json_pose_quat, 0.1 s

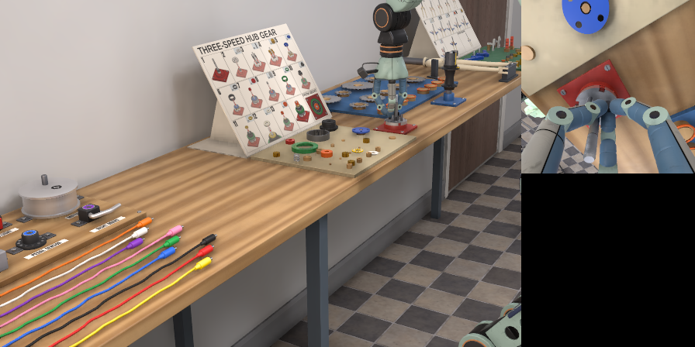R 490 -77 51, 0 0 -100, 64 -77 0, 3, tips 0 -9 146, 9 5 146, -7 4 147. Base. Camera -612 1503 551, 67 -66 -33, -71 -70 -4
{"arm": {"position": [0.490, -0.077, 0.051], "rotation": [0.001, 0.940, 0.342, 0.000], "gripper": 0.003, "thumb": [0.000, -0.009, 0.146], "index": [0.009, 0.005, 0.146], "middle": [-0.007, 0.004, 0.147]}, "base": [0.000, 0.000, 0.000]}

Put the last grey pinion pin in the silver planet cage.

{"arm": {"gripper": 0.009, "thumb": [0.000, -0.012, 0.146], "index": [0.011, 0.007, 0.146], "middle": [-0.009, 0.005, 0.147]}}
